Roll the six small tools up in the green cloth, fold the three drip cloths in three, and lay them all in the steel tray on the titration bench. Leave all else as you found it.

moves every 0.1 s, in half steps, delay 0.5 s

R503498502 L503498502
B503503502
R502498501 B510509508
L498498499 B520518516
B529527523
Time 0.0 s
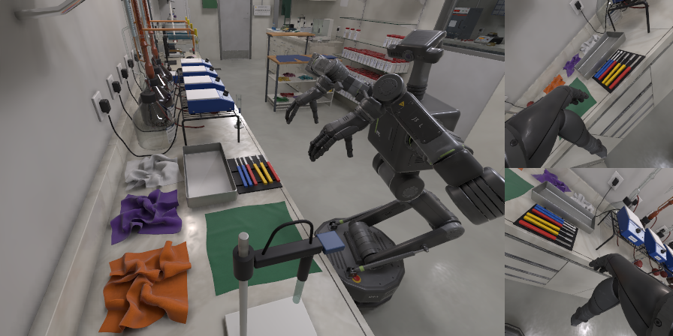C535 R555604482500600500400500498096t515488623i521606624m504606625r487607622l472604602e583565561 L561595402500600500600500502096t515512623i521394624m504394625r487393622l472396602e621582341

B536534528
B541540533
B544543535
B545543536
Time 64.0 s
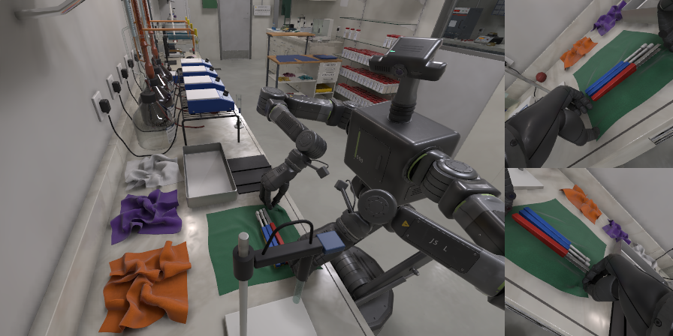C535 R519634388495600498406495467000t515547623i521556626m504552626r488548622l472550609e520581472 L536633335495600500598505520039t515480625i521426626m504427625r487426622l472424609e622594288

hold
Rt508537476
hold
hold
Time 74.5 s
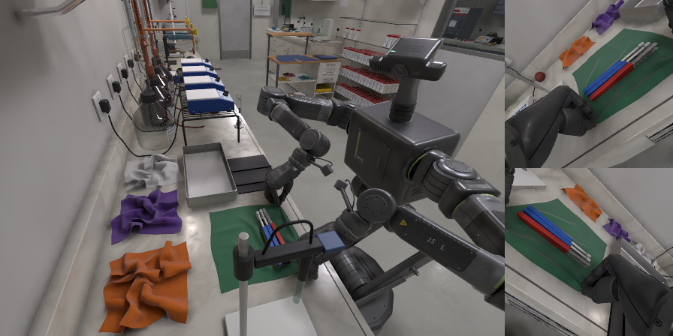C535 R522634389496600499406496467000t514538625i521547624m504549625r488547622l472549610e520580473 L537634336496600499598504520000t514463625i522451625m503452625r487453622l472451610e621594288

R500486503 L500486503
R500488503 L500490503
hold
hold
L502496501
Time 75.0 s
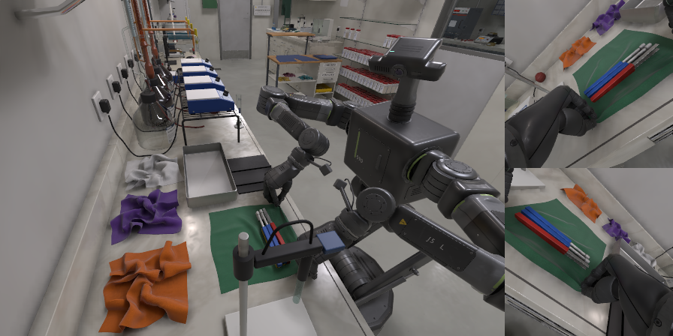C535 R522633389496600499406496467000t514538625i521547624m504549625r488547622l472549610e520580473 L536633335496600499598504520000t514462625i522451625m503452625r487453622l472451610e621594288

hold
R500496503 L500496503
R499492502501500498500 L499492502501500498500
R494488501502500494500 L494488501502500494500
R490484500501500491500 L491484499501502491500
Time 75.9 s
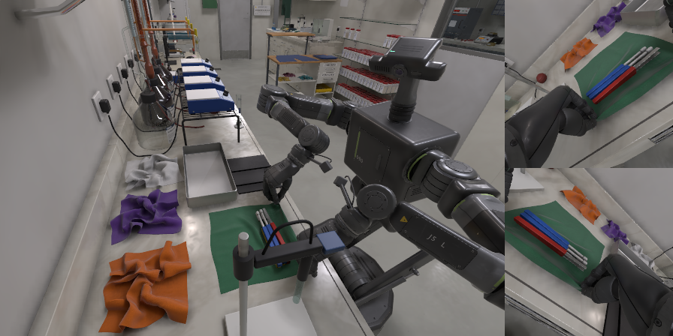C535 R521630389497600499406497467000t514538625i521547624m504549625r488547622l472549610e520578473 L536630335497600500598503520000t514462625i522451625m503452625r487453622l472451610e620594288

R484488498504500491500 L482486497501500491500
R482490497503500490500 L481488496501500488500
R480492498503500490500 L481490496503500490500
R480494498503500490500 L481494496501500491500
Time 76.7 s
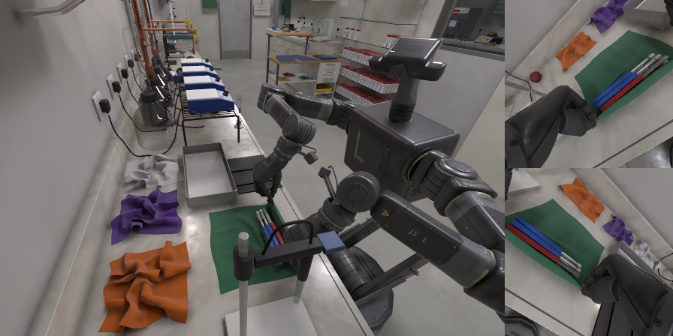C535 R515625388512599504406513468000t514538625i521547624m504549625r488547622l472549610e520577473 L530624333513599503597487519000t515462625i522451625m503452625r487453622l472451610e609591290

R481506499504500491500 L482506497500500490500
R486506500503500492500 L486506500500500493500
R491506499502500494500 L490504500501500496500
R497502500 L496502499
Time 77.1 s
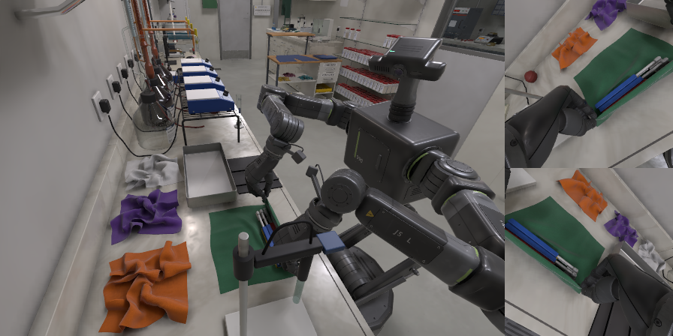C535 R510624387520598507408521468000t514538625i521547624m504549625r488547622l472549610e520578471 L525624332521598505596479519000t515462625i522451625m503452625r487453622l472451610e603589292

L500498500501500498500
hold
hold
R496500502 L498500503
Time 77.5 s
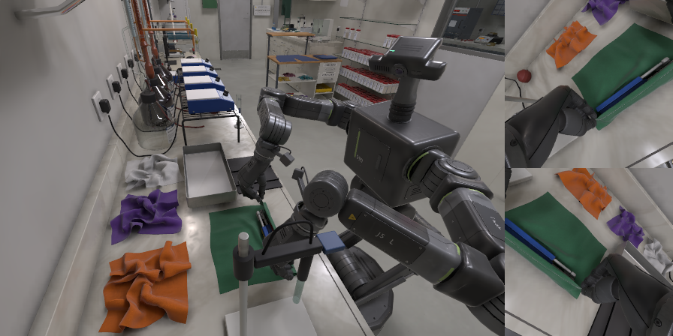C535 R507626386527596509409528469000t514538625i521547624m504549625r488547622l472549610e520579469 L521626331528596506594472519000t515462625i522451625m503452625r487453622l472451610e598589294

R492504501501500498500 L493504500500500497500
R488506499501500496500 L490506497
R487506498501500496500 L487506498500500497500
R487506498 L487506498501500496500
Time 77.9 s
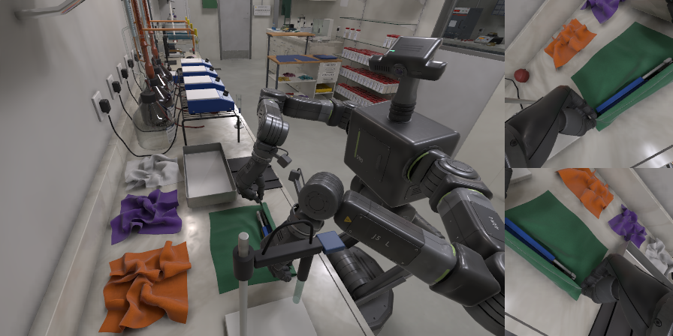C535 R506626385528595510410530469000t514538625i521547624m504549625r488547622l472549610e520580468 L521626331529595506594470519000t515462625i522451625m503452625r487453622l472451610e597589294

R488508499502500497500 L487506498501500496500
R490506500 L491506499
R492504501500500497500 L493504500500500497500
L497500500
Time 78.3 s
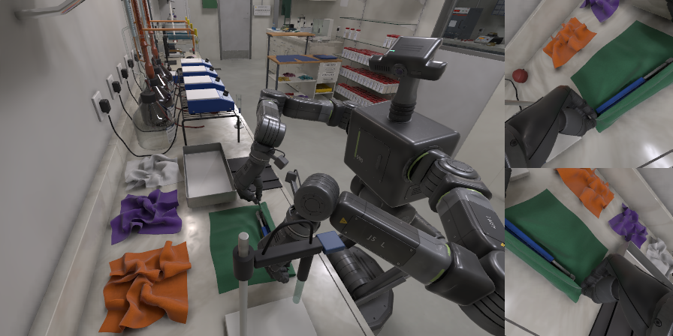C535 R504627385530595510410531469000t514538625i521547624m504549625r488547622l472549610e520581467 L519627330530595506593469519000t515462625i522451625m503452625r487453622l472451610e595589295

L500498500500500500500
hold
hold
hold
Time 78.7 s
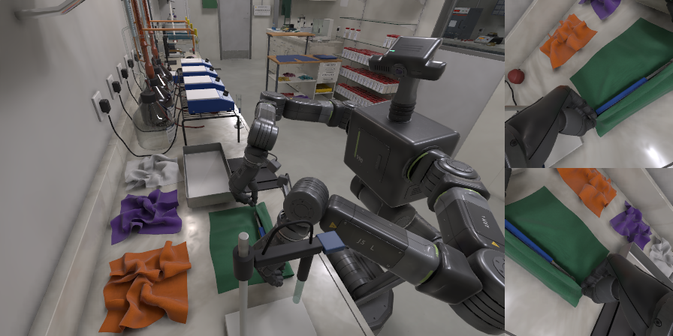C535 R501629384532594512411534470000t514538625i521547624m504549625r488547622l472549610e520582465 L516629329533594507592466518000t515462625i522451625m503452625r487453622l472451610e593590296

R499498502t502515495 L500498503t501486495
R497498500t502512496i499497499m500498499r500502500l500502500 L498498503t501489497i498505498m501501499r500498500l500499500
R494498501t501502498i500506501m500505500r500508500l500507500 L494498501t501498499i499496500m501493500r500492500l500493500
R494498501t501503499i500505501m500503500r500506500l500505500 L496498499t500497499m500495500r500494500l500494500
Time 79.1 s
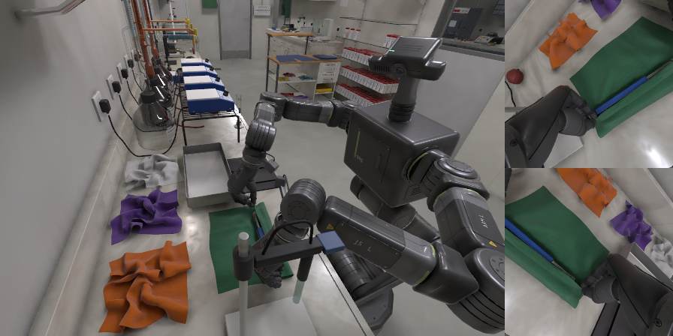C535 R501629384533594511411535469000t514538625i521547624m504549625r488547622l472549610e520582465 L516629329534594507592465518000t515462625i522451625m503452625r487453622l472451610e592590296

R494500501t501496500i500511501m501508500r500508500l499509500 L496498499t500504499i500491500m500490500r500490500l500492500
R497500500t501499500i500509501m500503500r500503500l500503500 L494498501t501502500i500495500m500496500r500497500l500496500
R497498500t501494500i500509500m500507500r500507500l501506500 L496498502t501507500i500492500m500493500r500493500l500494500
Rt500492500i500509499m500508500r500509500l500507500 L498498503t500508500i500493500m500493500r500492500l500493500
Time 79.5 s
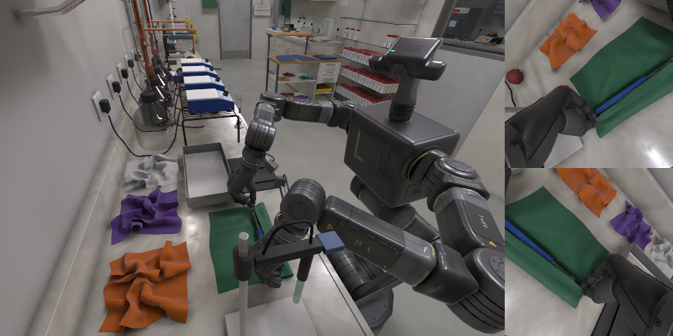C535 R500629384533594511411535469000t514538625i521547625m504549625r488547622l472549609e520582465 L515629329534594507592465518000t515462625i522451625m504452626r487452622l472451610e592590297

R499498502t500492500l500507500 Ll500493500
Rr500505500l500506500 Lt500504500l500495500
hold
hold
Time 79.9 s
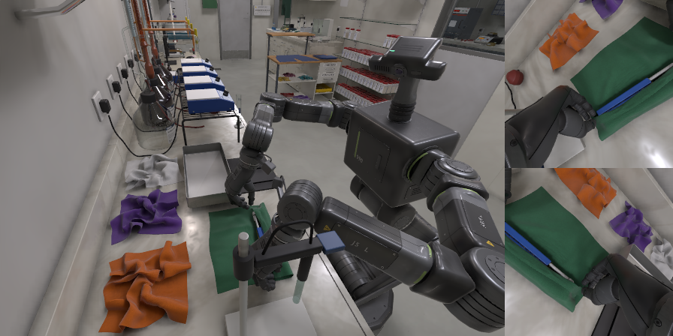C535 R499630384533594511411535469003t515538624i521556626m504556625r488556622l472558609e520582464 L514629328534594507592465518006t515463624i521443625m504443625r487443622l472442610e591590297

hold
hold
hold
hold
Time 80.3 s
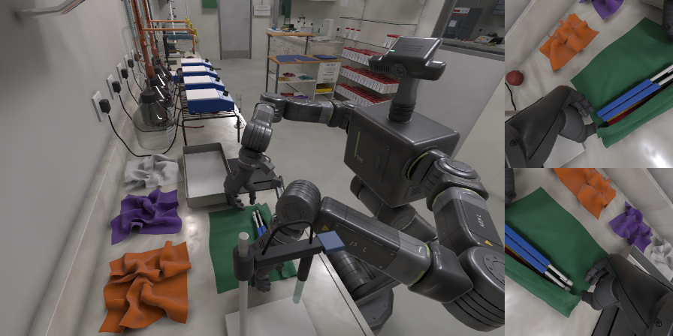C535 R498630384533594511411535469019t515530624i521564625m504564625r488564622l472565609e520583464 L513630328534594507592465518020t515471624i521436625m504436625r487435622l472434610e590590297

hold
hold
hold
hold
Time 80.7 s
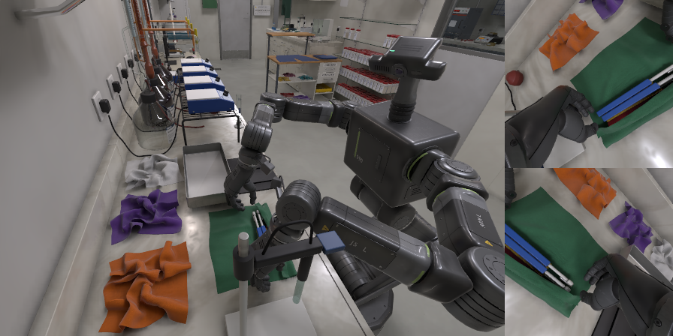C535 R498630384533594511411535469020t515530624i521565625m504564625r488565622l473567609e520583464 L513630328534594507592465518020t515471624i521436625m504436625r487435622l472434610e590590297

hold
hold
hold
hold
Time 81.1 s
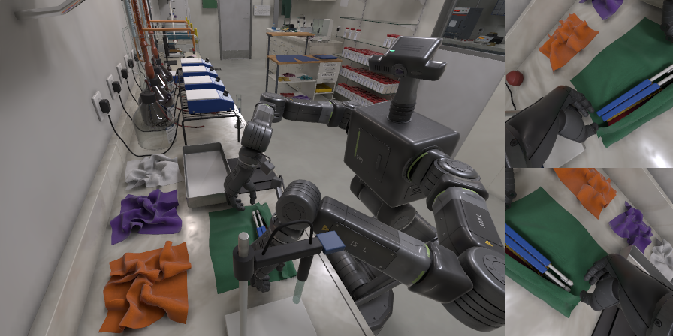C535 R498630384533594511411535469020t515530624i521565625m504564625r488565622l473567609e520583464 L513630328534594507592465518020t515471624i521436625m504436625r487435622l472434610e590590297

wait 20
R499490502500500503500t500499500i500501500m500501500r500501500l500501500 L497490500499500502500t500501500i500499500m500499500r500499500l500499500
R496484499499500504500t500498500i500502500m500502500r500502500l500502500 L493484500499500504500t500502500i500498500m500498500r500498500l500498500
R491484496498500506500m500502500 L491484499500500507500
R486488495497500508500t500497500i500502500m500503500r500502500l500502500 L488486499499500509500t500502500i500497500m500497500r500498500l500497500
R482492494496500509500i500502500r500502500l500502500 L482490497497500510500t500502500r500498500
R479496495495500511500t500497500i500502500m500503500r500503500l500503500 L475494497496500512500t500502500i500498500m500498500r500498500l500497500
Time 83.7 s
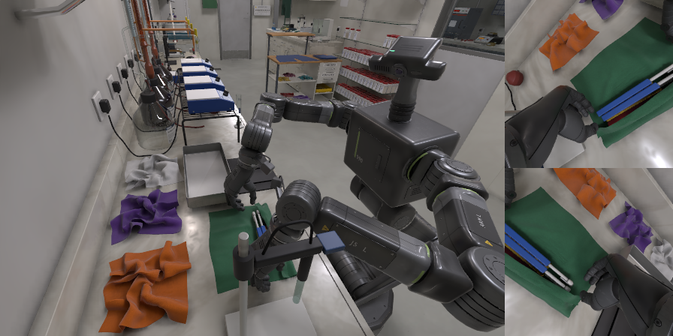C535 R498630384533594511411535469020t515530624i521565625m504564625r488565622l473567609e520583464 L513630328534594507592465518020t515471624i521436625m504436625r487435622l472434610e590590297

R472498495495500514500t500497500i500502500 L468498497498500513500t500503500i500498500m500498500r500498500l500497500
R466500493494498515500t500497500i500502500m500503500r500503500l500503500 L461500496497502515500i500498500m500498500r500498500
R464500492494498515500t500497500i500503500m500503500l500503500 L456500496496502517500t500503500i500497500m500497500r500497500l500497500
R463500490496500517500r500502500 L455500495497500518500
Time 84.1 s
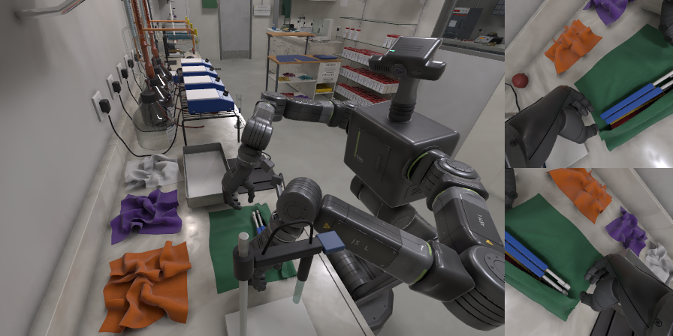C535 R496627382529595510410530469024t515528624i521567625m504566625r488567622l473569609e521581463 L511627328530595507594470518024t515473624i521434625m504434625r487433622l472431610e590589297

R465500490494500515500t500497500i500503500m500503500r500503500l500503500 L458500497498500516500t500503500i500497500m500497500r500497500l500497500e491500506
R469502492494498515500i500503500 L461502496497502515500
R475504497496498512500t500497500i500503500m500503500r500503500l500503500 L468500497496502512500t500504500i500497500m500497500r500497500l501497500
R480502498496500509500 L476502500497500510500
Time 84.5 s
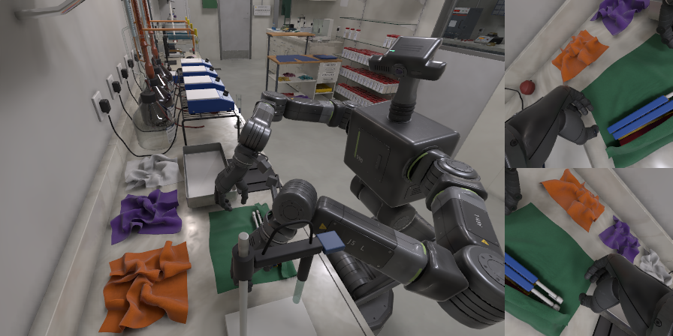C535 R490627381521598507408522468029t515525624i521569625m504569625r488570622l473572609e521581463 L504627327522598505596478519029t515475624i521431625m504431625r487431622l472428610e588590298

R487502498497500508500 L484502501499500509500
R491504499498500506500 L492504501498500506500
R494506498 L494506501499500504500
R494508501498500503500 L494508501499500504500
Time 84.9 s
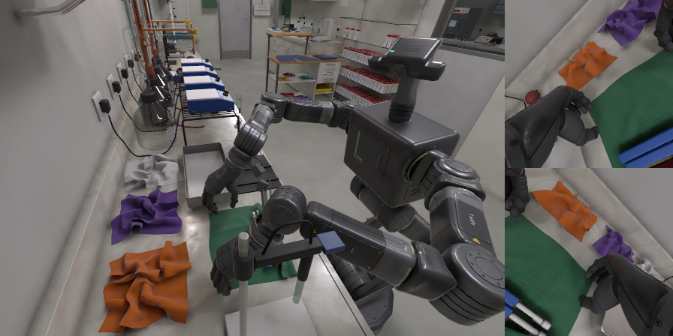C535 R481628377508600503406508466037t515521624i521573625m504573625r487573622l473575609e521582462 L493628325509600502598491518036t515478624i521428625m504428625r487427622l472425610e586591300

R496508502498500503500 L494508501499500504500
R496508502498500503500 L496506502
R497506500 L498504503499500502500
R499504502 L499504502
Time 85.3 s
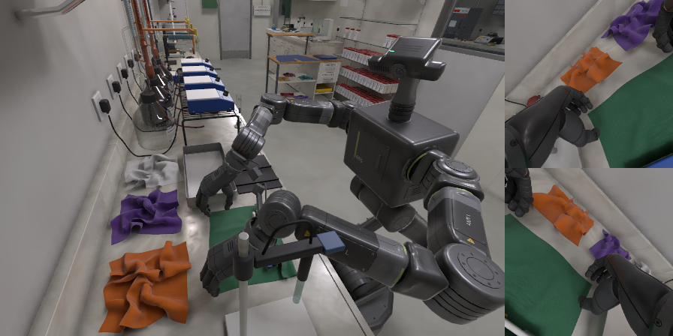C535 R477629376502600501406502466040t514519624i521575625m504575625r487575622l473577610e521583462 L488629324502600501598497518041t515481624i521426625m504426625r487425622l473423610e585592300

hold
hold
hold
R502500504499500502500 L502500504
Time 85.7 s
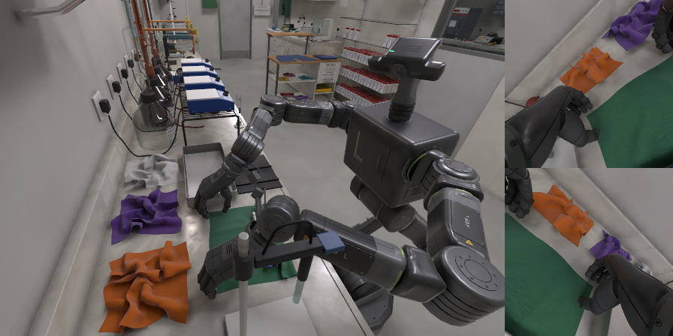C535 R475631376500600500406500466040t514519624i521575625m504575625r487575622l473577609e521584462 L487631324500600500598500517041t515481624i521426625m504425625r487425622l473423610e585593300

R502504504 L502502504
R500506503 L502504501
R502504501 L502506501500500503500
R503504502500500503500 L502504501
